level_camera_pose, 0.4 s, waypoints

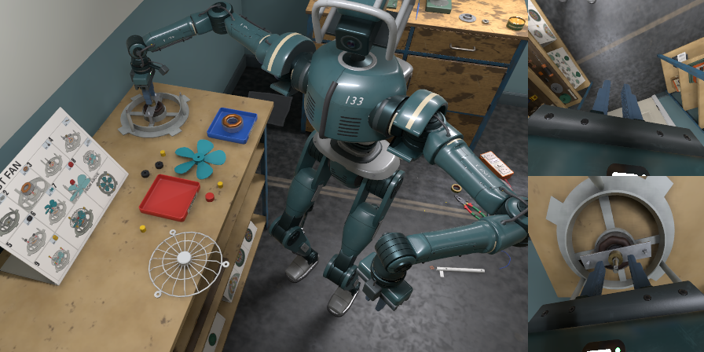R -438 978 1255, 0 100 0, -5 0 -100, 40. L 237 916 425, 0 100 0, 59 0 -81, 20. Base. Camera 1065, -1 75 66, 100 2 0
R390744564500600500495500400040 L559729356500600500559500419020 B500500500

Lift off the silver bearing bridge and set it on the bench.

R391746564500600500494500400040
